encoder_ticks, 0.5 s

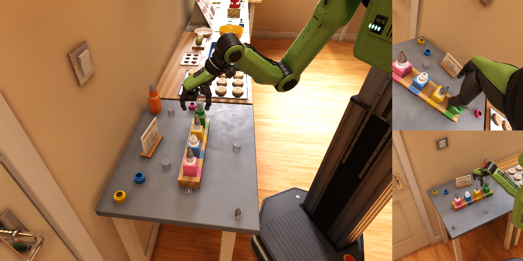R joints 11 14 118 -96 24, 503 -251 168, 0 0 -100, 93 -38 0, 39, tips 15 10 124, 15 84 126, 6 43 74, -10 41 66. Torso joints 803. Base. Camera 738 396 657, -26 -71 -65, -93 36 -2
2175,2211,3396,960,2319,39,15,10,124,15,84,126,6,43,74,-10,41,66,803,0,0,2048

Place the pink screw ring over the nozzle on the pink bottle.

2173,2329,3387,877,2551,39,15,10,124,15,84,126,6,43,74,-10,41,66,803,0,0,2048
